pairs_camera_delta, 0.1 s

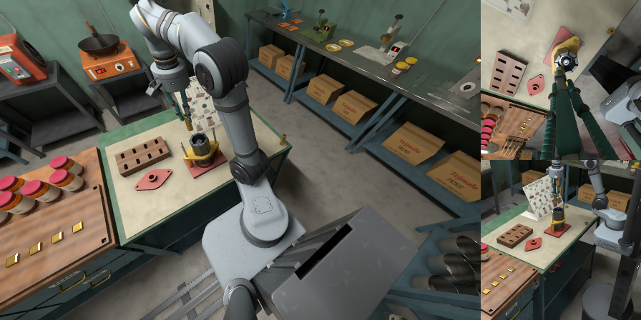R -214 -171 635, -1 55 83, 96 -23 17, 22. Base. Camera 746, 0 -55 -83

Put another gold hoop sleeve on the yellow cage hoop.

position x=-26 y=+20 z=-24 rotation rx=+0.0 ry=-0.6 rz=-0.8 grip=-7 | base forward=+0 left=+0 turn_left=+0.0
